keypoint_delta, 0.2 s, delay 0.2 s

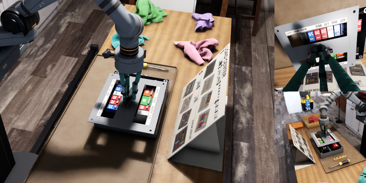R -7 869 996, 0 100 0, -29 0 96, 22. Base. Camera 1837, 2 65 76, 100 -3 0

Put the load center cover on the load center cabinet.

R513504560495501522508500481
